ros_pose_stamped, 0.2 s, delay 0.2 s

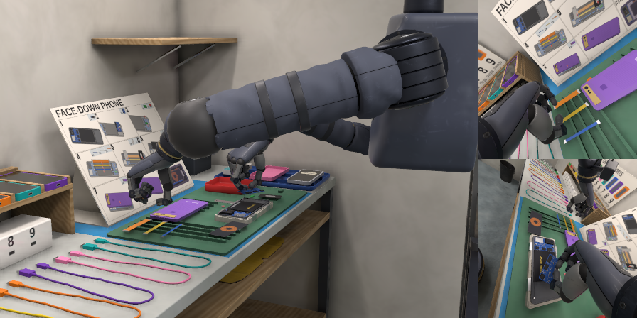R 439 -212 906, 1 2 -100, 61 79 2, 0, tips 18 35 107, 19 55 108, 7 45 62, -10 43 56, -22 42 51. L 595 9 914, 0 0 -100, -99 15 0, 11, tips 18 -28 106, 18 -65 107, 6 -43 74, -10 -40 66, -21 -39 59. Base. Camera 54 1215 1291, 27 -94 -20, -96 -27 0
right_pose: {position: {x: 0.4393, y: -0.2124, z: 0.9059}, orientation: {x: 0.322, y: 0.947, z: 0.012, w: 0.003}}
right_gripper: {position: 0.0000}
right_thumb: {thumb_x: 0.0178, thumb_y: 0.0351, thumb_z: 0.1066}
right_index: {index_x: 0.0187, index_y: 0.0547, index_z: 0.1081}
right_middle: {middle_x: 0.0066, middle_y: 0.0449, middle_z: 0.0623}
right_ring: {ring_x: -0.0101, ring_y: 0.0430, ring_z: 0.0558}
right_little: {little_x: -0.0220, little_y: 0.0419, little_z: 0.0506}
left_pose: {position: {x: 0.5953, y: 0.0093, z: 0.9137}, orientation: {x: -0.653, y: 0.757, z: 0.000, w: 0.002}}
left_gripper: {position: 0.0111}
left_thumb: {thumb_x: 0.0178, thumb_y: -0.0282, thumb_z: 0.1062}
left_index: {index_x: 0.0180, index_y: -0.0651, index_z: 0.1074}
left_middle: {middle_x: 0.0064, middle_y: -0.0434, middle_z: 0.0743}
left_ring: {ring_x: -0.0097, ring_y: -0.0404, ring_z: 0.0660}
left_little: {little_x: -0.0214, little_y: -0.0392, little_z: 0.0594}
base: {forward: 0.0000, left: 0.0000, turn_left: 0.000}

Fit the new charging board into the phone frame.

right_pose: {position: {x: 0.4364, y: -0.2254, z: 0.9057}, orientation: {x: 0.459, y: 0.888, z: 0.010, w: 0.007}}
right_thumb: {thumb_x: 0.0185, thumb_y: 0.0415, thumb_z: 0.1030}
right_index: {index_x: 0.0197, index_y: 0.0481, index_z: 0.1045}
right_middle: {middle_x: 0.0066, middle_y: 0.0450, middle_z: 0.0622}
right_ring: {ring_x: -0.0102, ring_y: 0.0432, ring_z: 0.0557}
right_little: {little_x: -0.0214, little_y: 0.0411, little_z: 0.0512}
left_pose: {position: {x: 0.5953, y: 0.0093, z: 0.9136}, orientation: {x: -0.653, y: 0.757, z: 0.000, w: 0.002}}
left_gripper: {position: 0.0113}
left_thumb: {thumb_x: 0.0178, thumb_y: -0.0280, thumb_z: 0.1062}
left_index: {index_x: 0.0180, index_y: -0.0652, index_z: 0.1073}
left_middle: {middle_x: 0.0064, middle_y: -0.0436, middle_z: 0.0744}
left_ring: {ring_x: -0.0098, ring_y: -0.0403, ring_z: 0.0660}
left_little: {little_x: -0.0213, little_y: -0.0391, little_z: 0.0598}
